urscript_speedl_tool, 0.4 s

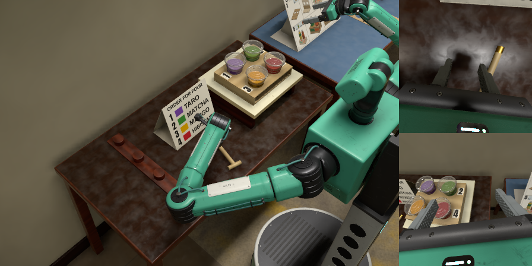R 477 1110 1591, -74 53 41, 48 0 88, 110. L 40 1447 1130, -17 97 20, 77 0 64, 50. Base. Camera 1526, 0 77 64, 100 0 0

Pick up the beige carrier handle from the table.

speedl(in_tool([-0.001, 0.003, 0.000, 0.00, 0.00, 0.00]), a=5) # right
rq_move(0) # right
speedl(in_tool([-0.009, 0.050, -0.011, -0.02, 0.00, 0.08]), a=5) # left
rq_move(140) # left
set_base([0.000, 0.000, 0.000])
